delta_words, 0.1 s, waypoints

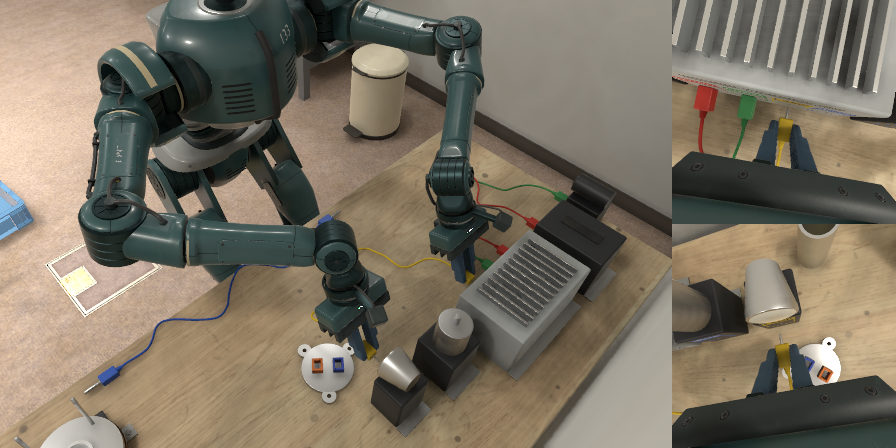R 68 788 424, 27 93 -25, -72 2 -69, 17. L 264 819 599, 26 93 -27, -73 1 -69, 17. Base. Camera 1653, 2 75 66, 100 -2 0

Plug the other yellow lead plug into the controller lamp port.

R right 0 cw 1 close 17 L right 6 near 4 tipaway 0 close 17 B500499500
